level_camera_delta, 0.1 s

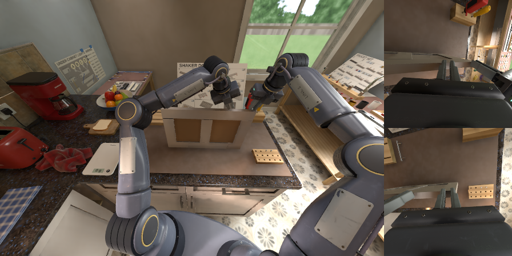R 290 356 501, -12 95 29, 99 14 -4, 12. L 181 352 506, 46 85 27, 89 -46 -4, 8. Base. Head 16 45. Camera 1596, 0 70 71, 100 0 0

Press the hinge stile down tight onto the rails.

R499517504498500501501 L500510502499500501503 B500500500
